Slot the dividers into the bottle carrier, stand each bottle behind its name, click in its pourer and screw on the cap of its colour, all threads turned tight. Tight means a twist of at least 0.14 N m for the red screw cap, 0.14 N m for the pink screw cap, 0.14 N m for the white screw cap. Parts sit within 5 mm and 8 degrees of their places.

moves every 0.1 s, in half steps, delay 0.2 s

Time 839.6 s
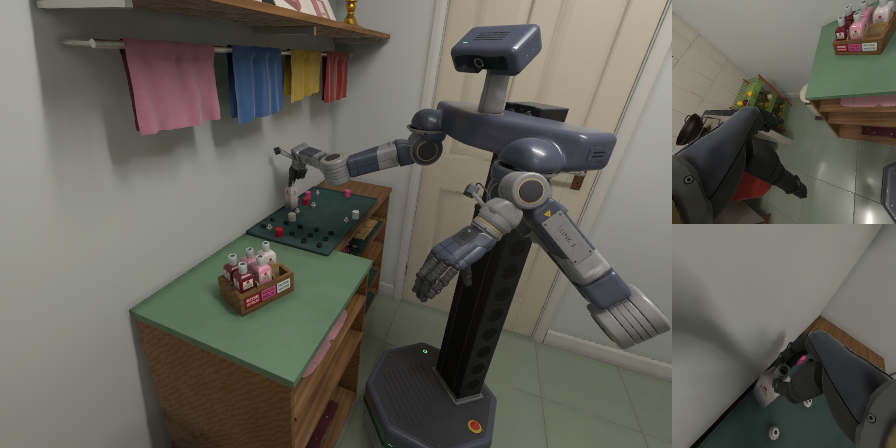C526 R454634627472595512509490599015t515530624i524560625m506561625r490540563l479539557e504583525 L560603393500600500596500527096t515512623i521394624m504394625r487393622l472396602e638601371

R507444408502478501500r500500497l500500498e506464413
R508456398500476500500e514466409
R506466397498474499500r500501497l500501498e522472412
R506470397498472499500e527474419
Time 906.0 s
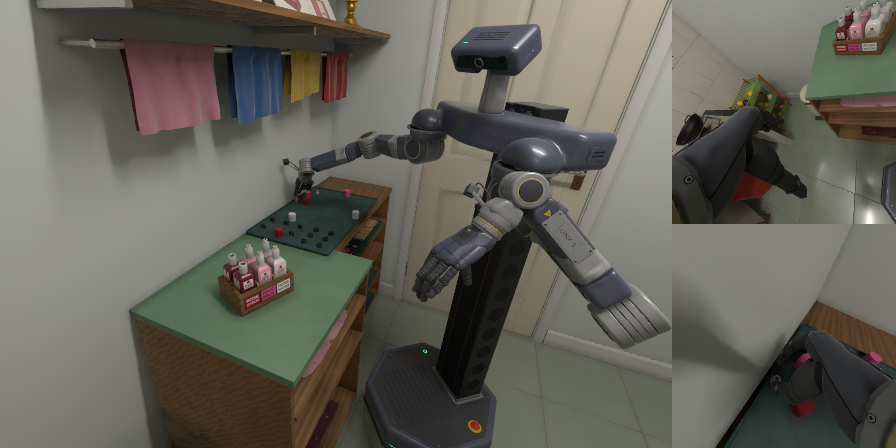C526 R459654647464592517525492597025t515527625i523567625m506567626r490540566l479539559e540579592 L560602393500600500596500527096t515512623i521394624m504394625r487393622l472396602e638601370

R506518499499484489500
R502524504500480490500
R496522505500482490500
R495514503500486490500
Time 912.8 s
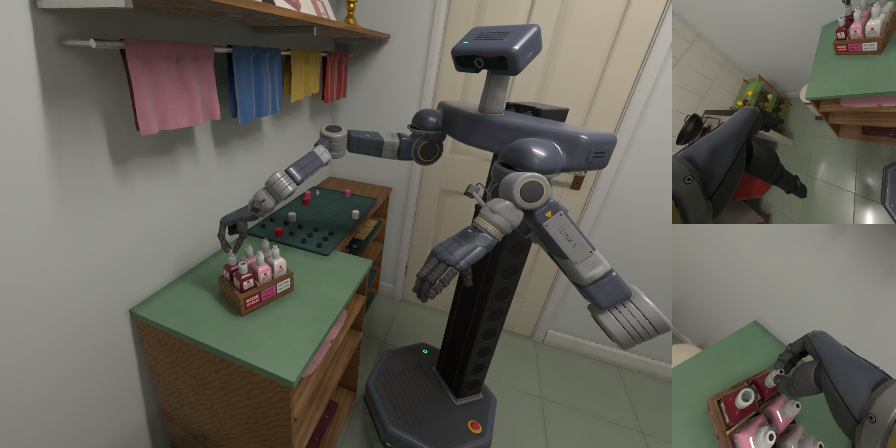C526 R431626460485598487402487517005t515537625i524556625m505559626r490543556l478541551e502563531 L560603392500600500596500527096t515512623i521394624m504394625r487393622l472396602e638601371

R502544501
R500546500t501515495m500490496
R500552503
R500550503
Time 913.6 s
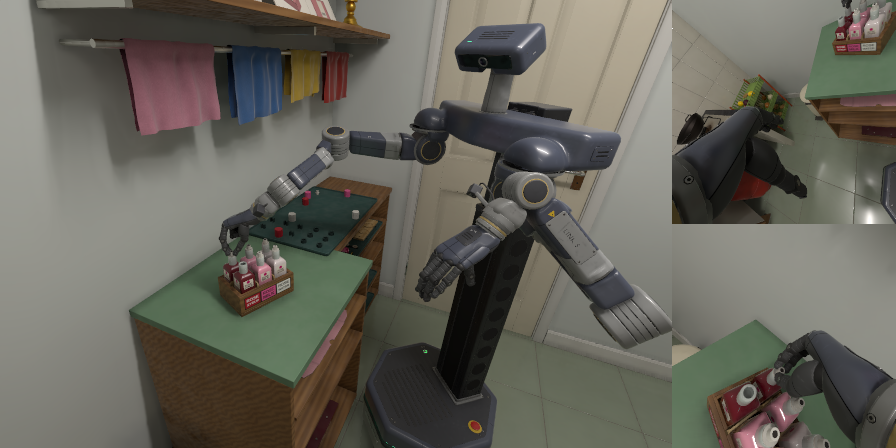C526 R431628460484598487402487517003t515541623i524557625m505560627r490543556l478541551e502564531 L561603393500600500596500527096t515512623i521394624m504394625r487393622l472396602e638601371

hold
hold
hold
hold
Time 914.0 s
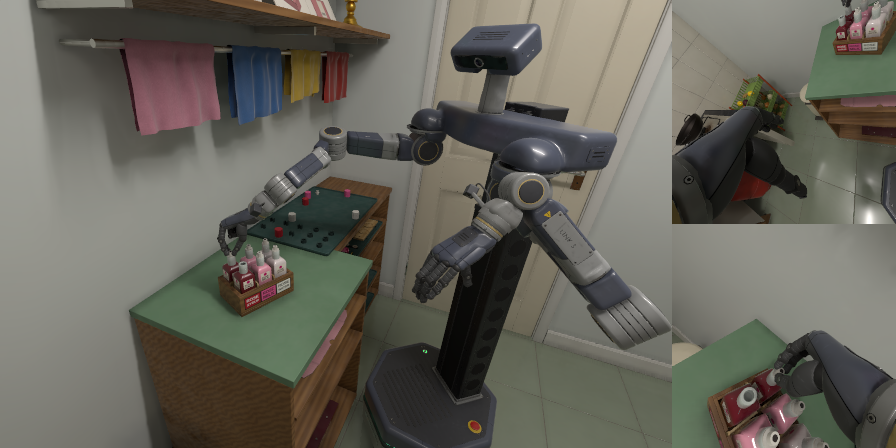C526 R431628460485598487402487517004t515540624i524557625m505560627r490543556l478541551e502564531 L560603392500600500596500527096t515512623i521394624m504394625r487393622l472396602e638601371

R501500506
hold
hold
hold
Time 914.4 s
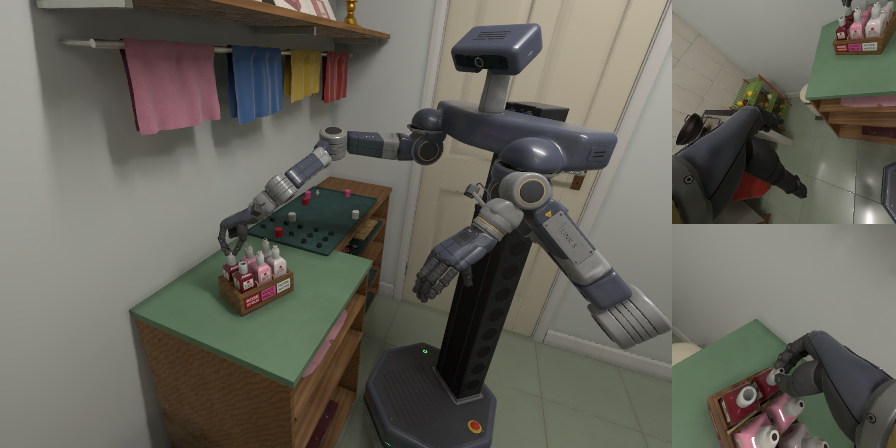C526 R431628460485598487402487517004t515539624i524557625m505560627r490543556l478541551e502564531 L560603392500600500596500527096t515512623i521394624m504394625r487393622l472396602e638601371

Rt501508498i499496499m500494498
Rt500501500i500499500m500499500
Rt500499500i500501500m500502500
Rt500497500i500502500m500503500
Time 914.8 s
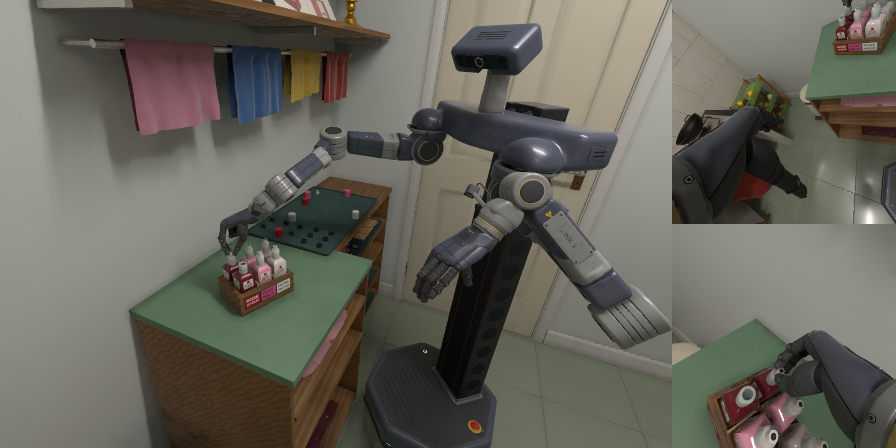C526 R431628460485598487402487517005t515539624i524558626m505560627r490543556l478541551e502564531 L560603392500600500596500527096t515512623i521394624m504394625r487393622l472396602e638601371

Rt500496500i500504500m500505500
R500500503t500492499i500507499m500506499r500499502l500499501
R500500503t500489500i499507500m500506499r500499504l500499503
Rt500489500m501503499r500498507
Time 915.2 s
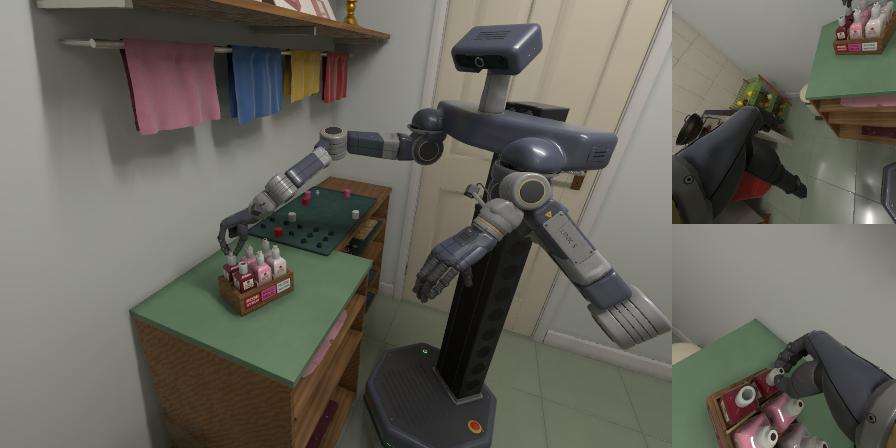C526 R431628461485598487402487517012t515535624i525561626m505564627r490543556l478541551e502564531 L560603392500600500596500527096t515512623i521394624m504394625r487393622l472396602e638601371

Rt500495500m501501499r500499506l501499505
Rt500500501r500500504
R502498501503500497500t500502500m500499499r500500502l500500503
R497498500510500488500r500500502l500500502
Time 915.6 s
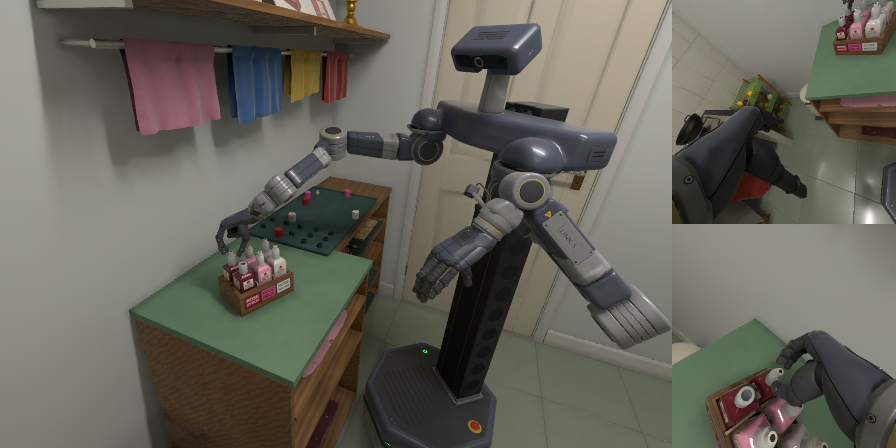C526 R431628461485598487402487517027t515525624i524567626m506567626r490541563l479540556e502564531 L560603392500600500596500527096t515512623i521394624m504394625r487393622l472396602e638601371

R496496499515500481500r500500502
R497496497518500481500r500500502
R498496499514500486500l500500501
R500496500506500492500
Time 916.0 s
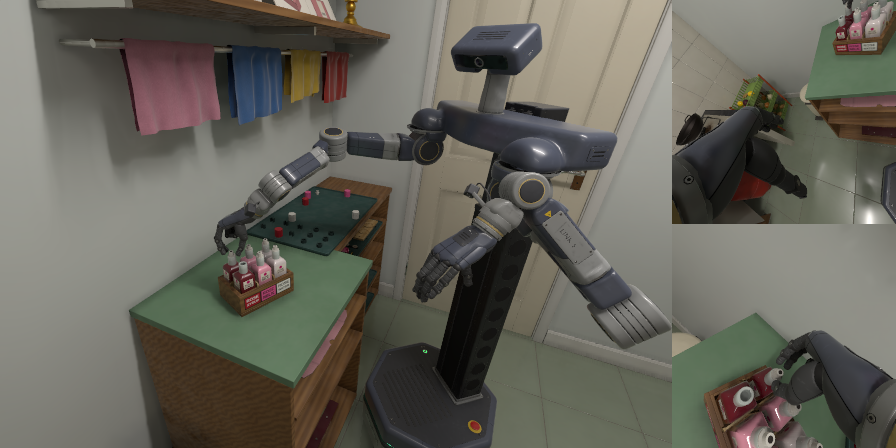C526 R430628461495600495401496516025t515527624i524567626m506567625r490541565l478540558e502564523 L560603392500600500596500527096t515512623i521394624m504394625r487393622l472396602e638601371

hold
hold
Rl501499501
Rt500504500i500494499m500495500
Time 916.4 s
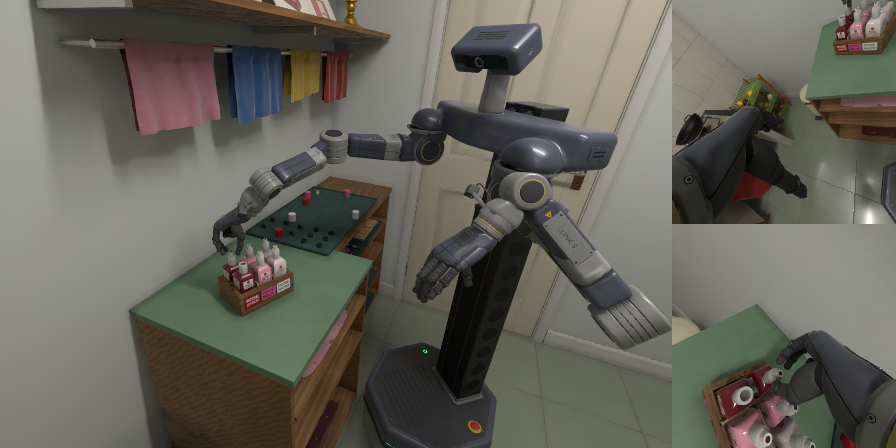C526 R430627460501600500401501516025t515527624i524567626m506567625r490541566l478540559e502564521 L560603392500600500596500527096t515512623i521394624m504394625r487393622l472396602e638601371

hold
Rt500504500i500494500m500495500
Rt500504500i500496500m500495500
Ri500496500m500495500
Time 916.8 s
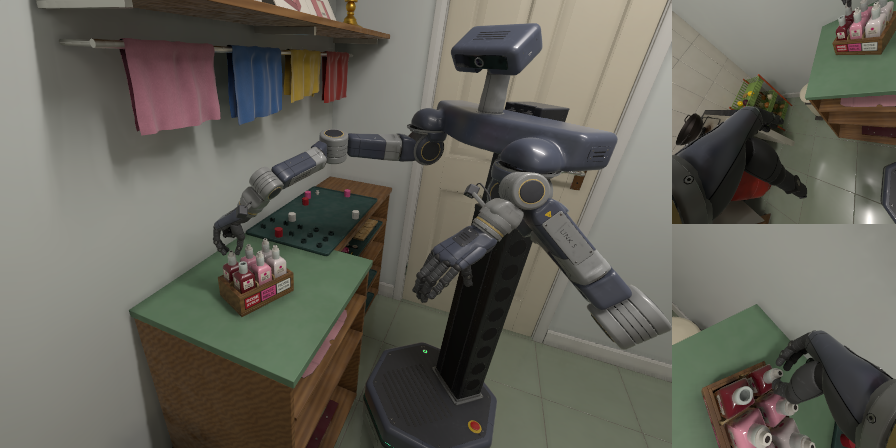C526 R430627461500600500401500516016t515531624i524561625m506562625r490540566l479539560e502564521 L560603392500600500596500527096t515512623i521394624m504394625r487393622l472396602e638601371

Rt500504500i500495500m500495500
Rt500504500i500495500m500495500
Rt500499500i500495500m500495500
Rt500503499i500499499m500499499
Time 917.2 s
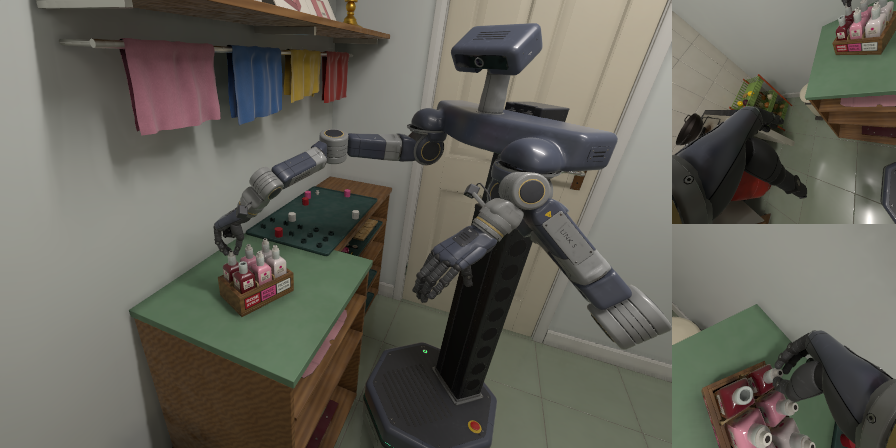C526 R430627461500600500401500516008t515534625i524557626m506557626r490540566l479539560e502564521 L560603392500600500596500527096t515512623i521394624m504394625r487393622l472396602e638601371

Rt501509497i499497498m500497498r500500498l500501498
Rt501516495i499496498m500496497r500500497l501500497
Ri498494498m499494497l501500497
R503504503m499493497r500500497l501500497
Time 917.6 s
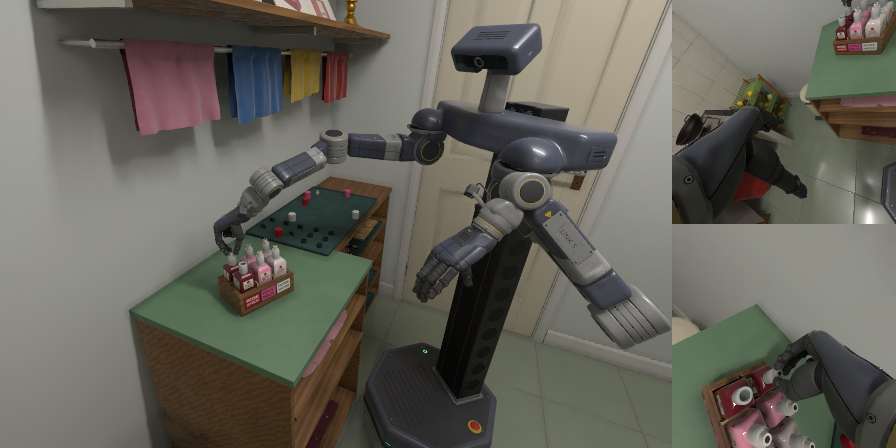C526 R430627461500600500401500516006t515534624i524556625m507556625r490540565l479539558e502564521 L560603392500600500596500527096t515512623i521394624m504394625r487393622l472396602e638601371

R503514503r500500497e500500497
R503522503r500500497l500500498
R503532503r500500497l500500498
R503538503
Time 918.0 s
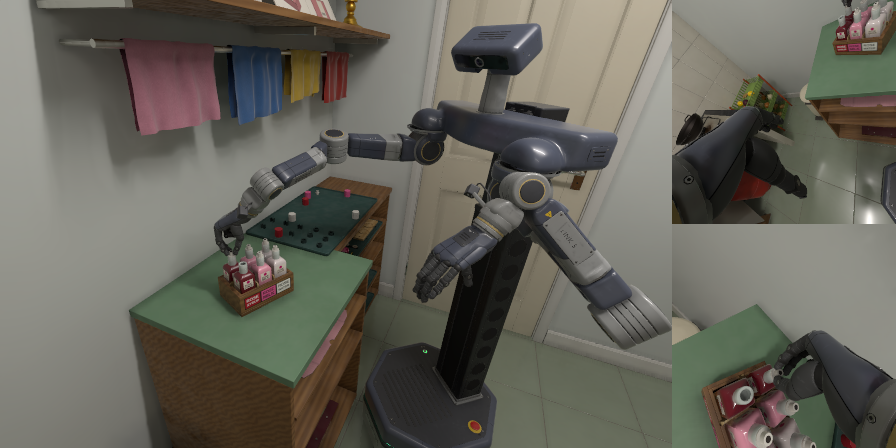C526 R430628461499600500401499516005t515535624i523556625m506555625r490540562l479539555e502563520 L560603392500600500596500527096t515512623i521394624m504394625r487393622l472396602e638601371

R503542503i499494498r500501497l500501498
R503534503
R503514503
R503502503r500501498l500501499
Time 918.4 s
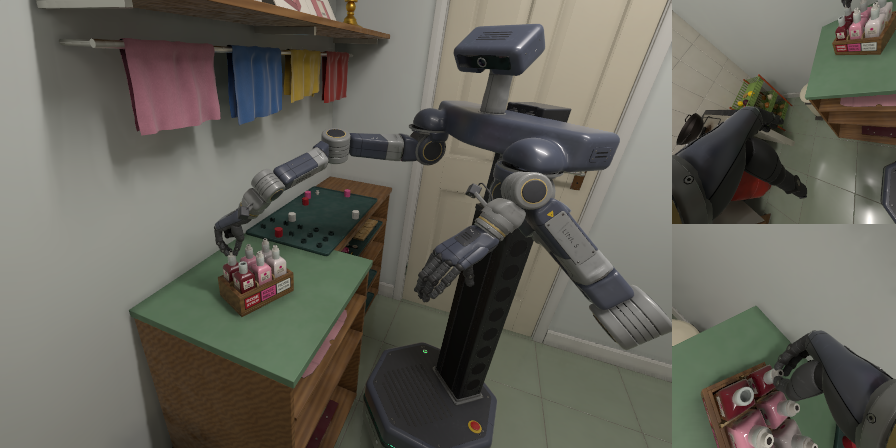C526 R430628461498600499401498516005t515534624i523554624m506554624r490541558l479540553e502564520 L561602393500600500596500527096t515512623i521394624m504394625r487393622l472396602e638601371

R503502503
hold
Rr499501499l500501499
hold
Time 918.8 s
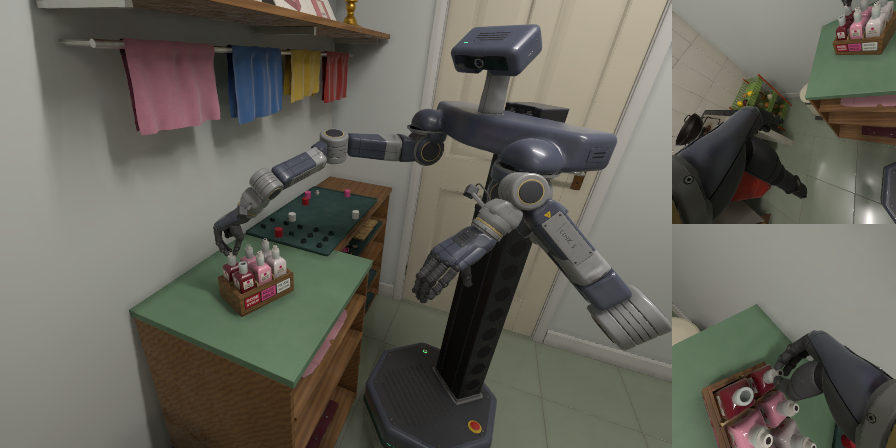C526 R430628460500600500401500516005t515535624i523555625m506555625r490542556l478541552e502564520 L560603392500600500596500527096t515512623i521394624m504394625r487393622l472396602e638601370

Rt501507498i499496499m500497498r500501500
Rt500501500i500499500m500499500r501499500l500499501
Rt500498500i500501500m500501500
Rt500497500i500503500m500503500
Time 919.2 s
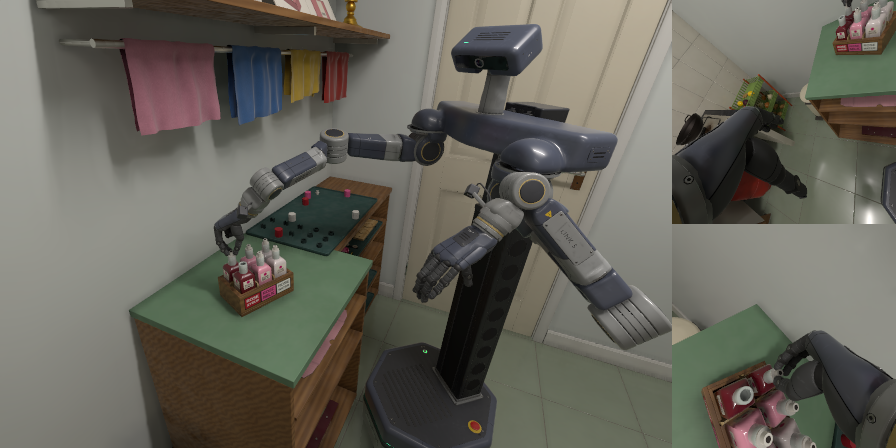C526 R430628461500600500401500516006t515535624i524555625m506555625r490543556l478542551e502564520 L560603392500600500596500527096t515512623i521394624m504394625r487393622l472396602e638601370

Rt500496500i500504500m500505500
Rt500493500i500509500m500510500r500500502l501500501
Ri500511500m500509500r499501504l501499504
Rt500497500i500511500r499499504l501499503
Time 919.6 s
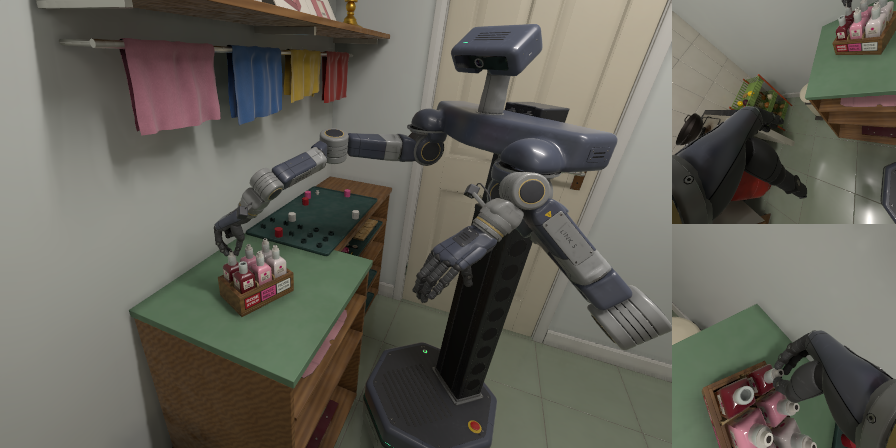C526 R430628460500600500401500516015t515530624i524560625m506561625r491541557l478541552e502564520 L560603392500600500596500527096t515512623i521394624m504394625r487393622l472396602e638601371

Ri500504500l501498503
Ri500500501r500498504l501498503
R502488504m501500500r500498503
R504468511i500498500r500499503l500500502
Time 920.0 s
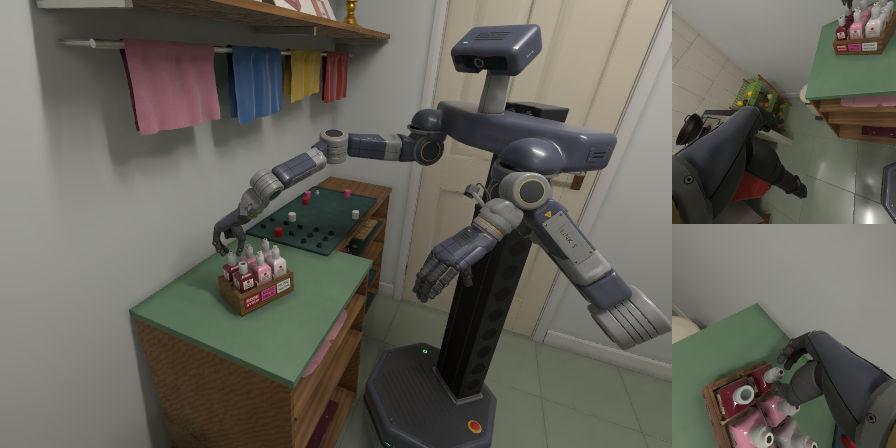C526 R430628461500600500401500516026t515526624i524569625m506567625r490540561l479539556e502564520 L560603392500600500596500527096t515512623i521394624m504394625r487393622l472396602e638601371

R509458533500504500500r500500502
R517462568500508500500l500501501e500468564
R523476593500510500500r500501501e505466586
R527496604500510500500r500501501l500501501
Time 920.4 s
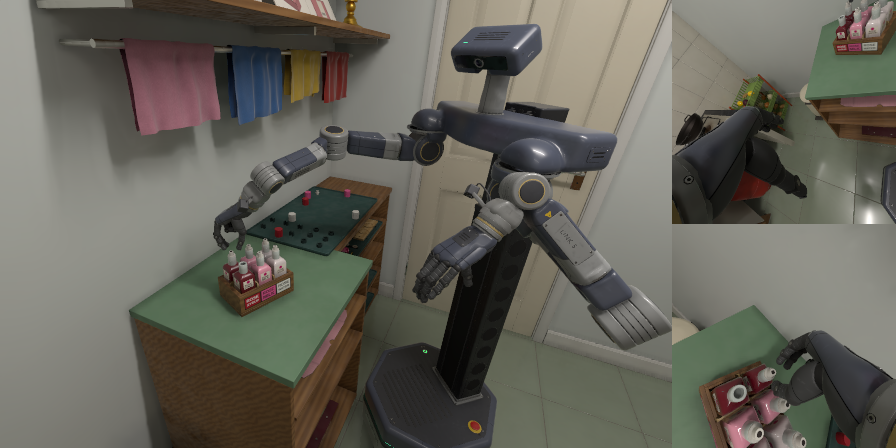C526 R431622465500600500402500518025t515527624i524566625m507567625r490539564l479538558e502559529 L560603392500600500596500527096t515512623i521394624m504394625r487393622l472396602e638601371

R528514605500510500500r500501501
R527522604500510500500
R526526601498510499500e522502577
R526528601500512497500e529496575
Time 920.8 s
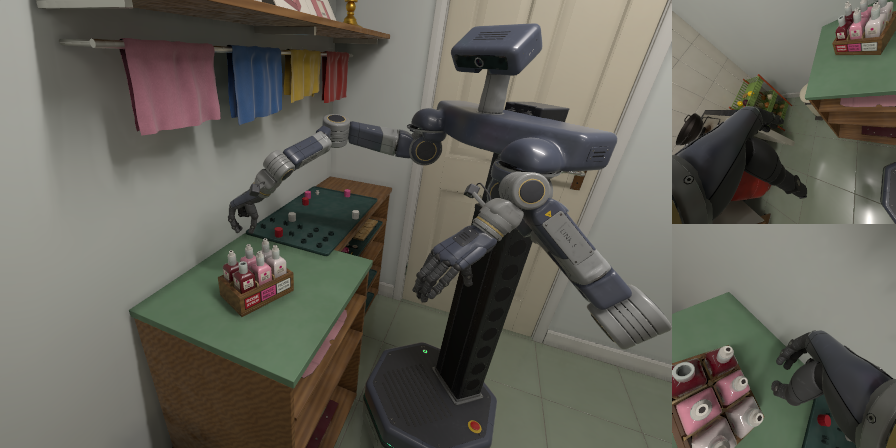C526 R437622488499600500403499526025t515527624i524566625m507567625r490540565l478539559e505557550 L560603393500600500596500527096t515512623i521394624m504394625r487393622l472396602e638601371

R526526601501512498500e533500573
R526526601500510500500e536504570
R526526601500510500500e542504570
R526528601500510500500e542504562
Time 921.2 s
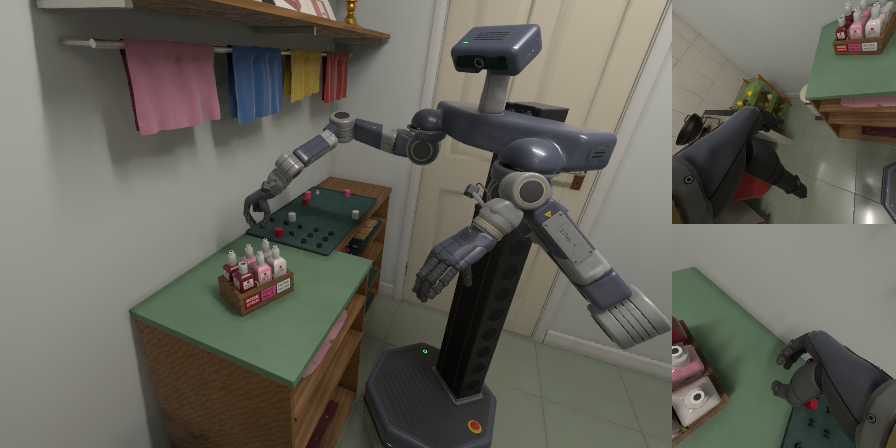C526 R442628510500600500406500534025t515527624i524566625m507567625r490540566l478539559e513557566 L560603393500600500596500527096t515512623i521394624m504394625r487393622l472396602e638601371

R526528601500510500500
R526526601501510498500
R526526601501510498500e550508553
R526526601500512500500e547504543
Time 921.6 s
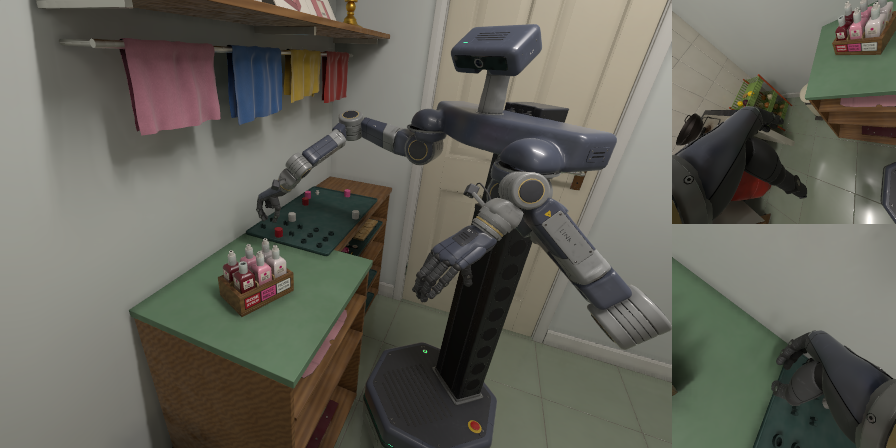C526 R448634532500600500409500541025t515527624i524566625m507567625r490540566l478539559e523558580 L560603393500600500596500527096t515512623i521394624m504394625r487393622l472396602e638601370

R524524589500510500500e544504538 Le500498497
R518518566500508500500e534506528
R512510543
R506504521
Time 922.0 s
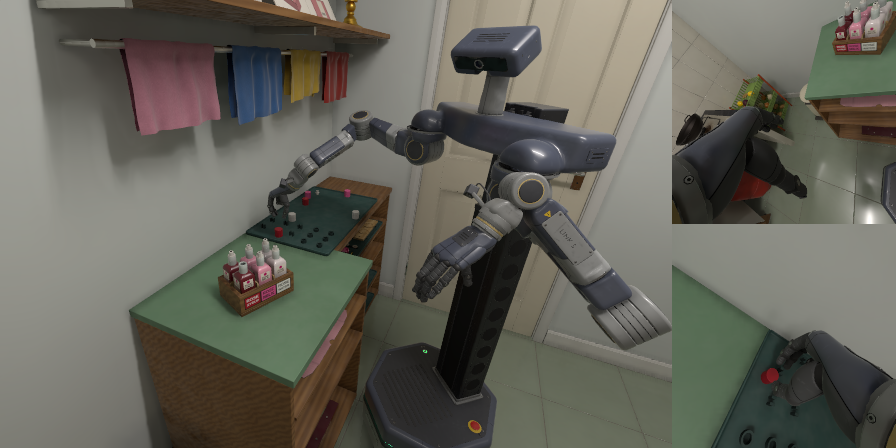C526 R453640553500600500412500548025t515527624i524566625m507567625r490540566l478539559e533559589 L560602393500600500596500527096t515512623i521394624m504394625r487393622l472396602e638601371

hold
R501498498
hold
hold
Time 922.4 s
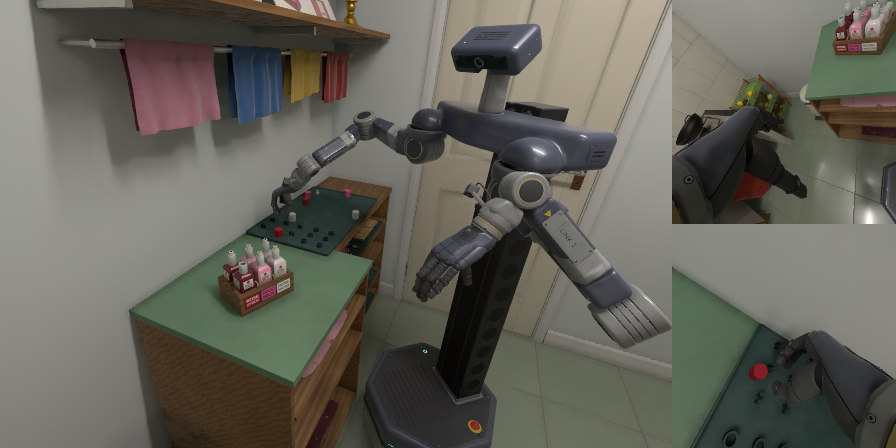C526 R454641557500600500413500549025t515527624i524566625m507567625r490540566l478539559e534559590 L560603393500600500596500527096t515512623i521394624m504394625r487393622l472396602e638601371

hold
R503498497
hold
hold
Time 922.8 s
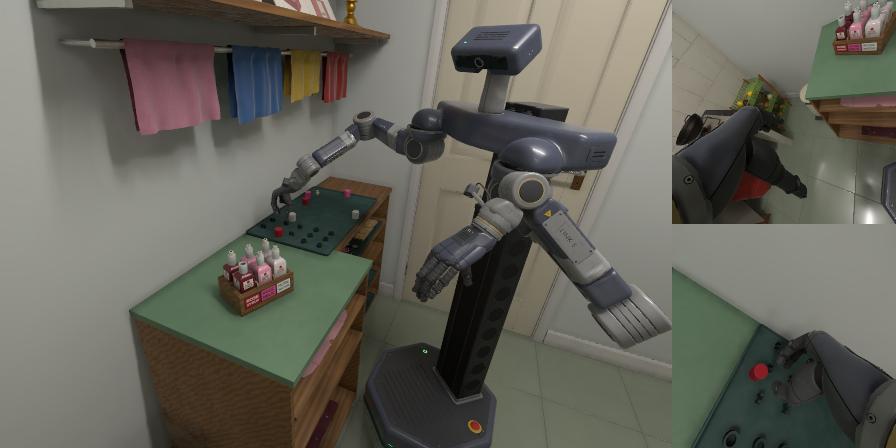C526 R454641557500600500413500549025t515527624i524566625m507567625r490540566l478539559e534559590 L560603393500600500596500527096t515512623i521394624m504394625r487393622l472396602e638601371

hold
B498497500
B492487500
B483474500
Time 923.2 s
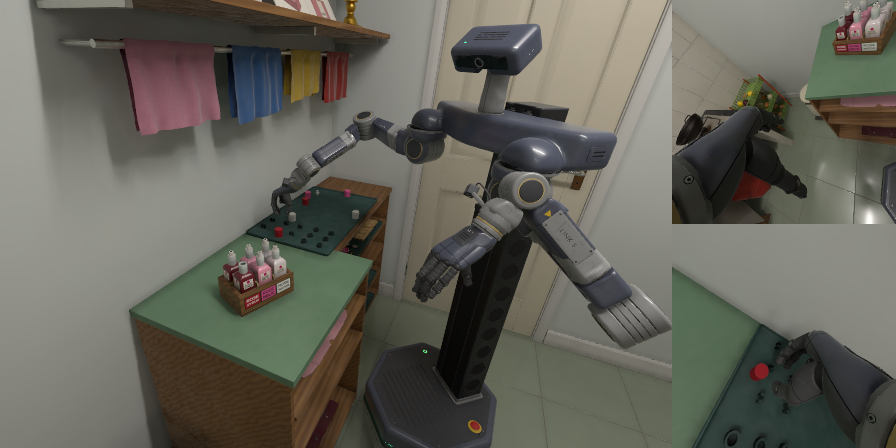C526 R454641556500600500413500549025t515527624i524566625m507567625r490540566l478539559e534559590 L560603393500600500596500527096t515512623i521394624m504394625r487393622l472396602e639601371

B477464500
B477463500
B481470500
B489484500
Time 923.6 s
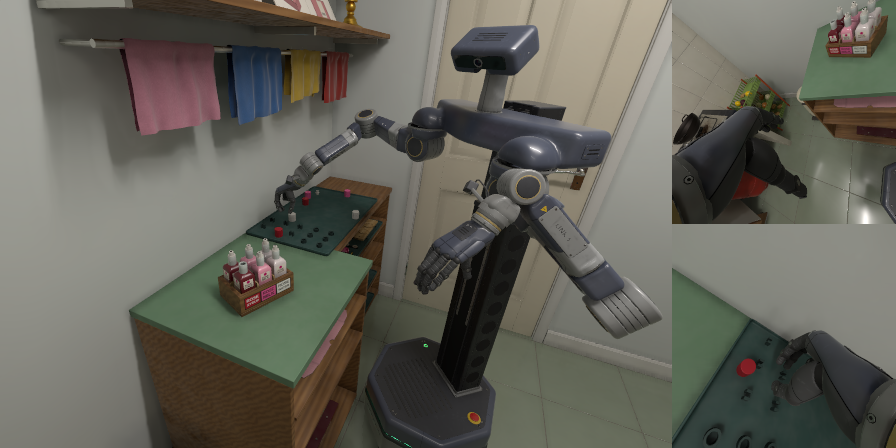C526 R458641570500600500413500549025t515527624i524566625m507567625r490540566l478539559e539559606 L564603406500600500596500527096t515512623i521394624m504394625r487393622l472396602e643601386

hold
hold
hold
hold
